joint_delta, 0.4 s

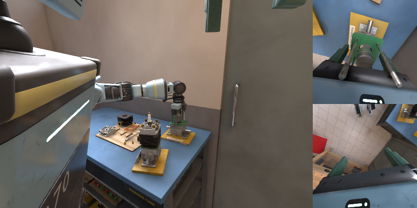R joints 143 19 -77 85 -53 115 -102, 358 -75 533, 0 0 -100, 0 100 0, 110. L joints 70 67 -51 72 76 -92 -37, 473 576 111, 0 0 -100, 60 80 0, 91. Torso joints 486. Base. Camera 236 -255 489, 12 95 -30, 99 -14 -4

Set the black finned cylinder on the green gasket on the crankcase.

L579507528515497391503500 B500500500
